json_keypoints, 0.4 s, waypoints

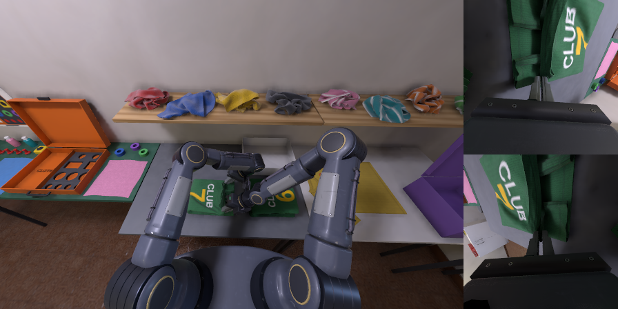R 350 31 45, 3 63 -78, -3 -78 -63, 7. L 505 24 46, 5 60 -80, 3 80 60, 3. Base. Head 0 48. Camera 53 -1 771, 67 0 -74, 0 -100 0
{"right": {"points": [347.3, -44.9, 138.5, 350.8, 40.9, 53.7, 350.1, 20.3, 37.0]}, "left": {"points": [498.5, -48.2, 141.5, 505.5, 32.6, 52.3, 504.7, 14.6, 38.8]}, "base": [0.0, 0.0, 0.000], "head": [0.002, 0.837]}

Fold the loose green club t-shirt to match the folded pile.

{"right": {"points": [346.7, -36.0, 136.6, 350.1, 40.6, 43.2, 349.3, 17.3, 28.2]}, "left": {"points": [501.5, -40.8, 137.6, 505.0, 32.6, 41.8, 504.1, 11.2, 28.7]}, "base": [0.1, 0.2, 0.000], "head": [0.005, 0.836]}
